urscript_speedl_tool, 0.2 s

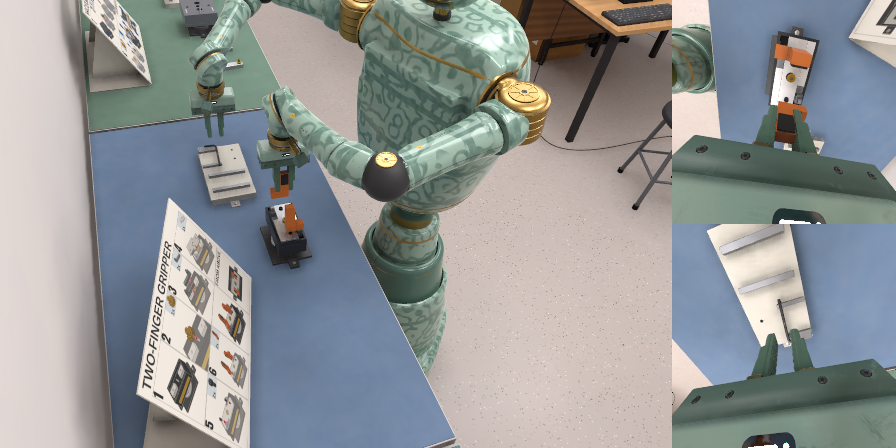R -266 923 1236, -1 100 -1, -96 -1 -27, 20. L -65 878 984, 1 100 -1, -96 0 -29, 19. Base. Camera 1040, 5 71 70, 100 -7 0

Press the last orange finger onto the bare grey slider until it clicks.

speedl(in_tool([0.000, 0.000, 0.000, 0.00, 0.00, 0.00]), a=5) # right
rq_move(210) # right
speedl(in_tool([-0.003, 0.019, 0.035, 0.00, 0.00, -0.10]), a=5) # left
rq_move(254) # left
set_base([0.000, 0.000, 0.00])
